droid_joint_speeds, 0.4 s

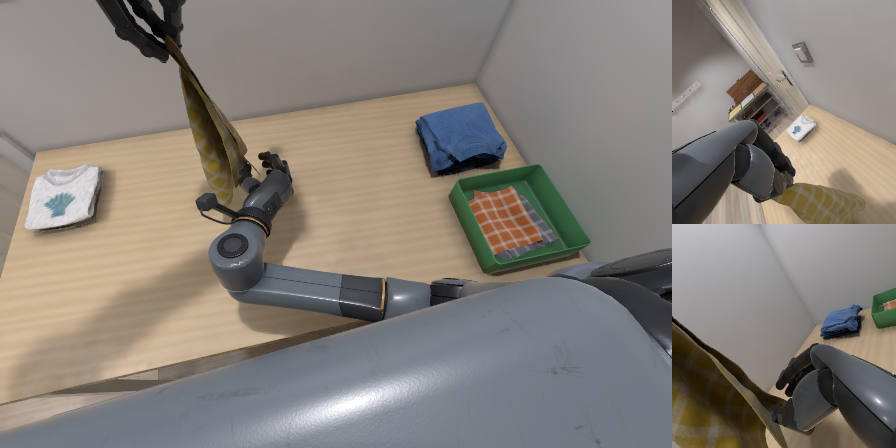R joints 14 5 -63 90 -61 -90 167, 520 34 182, 91 25 -34, 27 -96 2, 19, tips 17 29 123, 25 65 125, 6 65 125, -14 65 121. L joints 122 46 -100 101 104 -106 146, 556 92 421, 0 0 -100, -22 -98 0, 0, tips 15 -40 123, 23 -47 124, 6 -52 126, -13 -48 121. Torso joints 712. Base. Camera 111 -17 667, 44 -12 -89, -26 -96 0

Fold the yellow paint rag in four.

[0.01, -0.01, 0.01, -0.02, 0.00, 0.01, 0.01, 0.89, 0.000, 0.009, 0.002, 0.000, -0.011, 0.000, 0.000, -0.016, 0.000, -0.001, -0.015, 0.000, 0.00, 0.00, 0.00, 0.00, 0.00, 0.00, 0.00, 1.00, 0.000, 0.000, 0.000, 0.000, 0.000, 0.000, 0.000, 0.000, 0.000, 0.000, 0.000, 0.000, 0.000, 0.000, 0.000, 0.000]
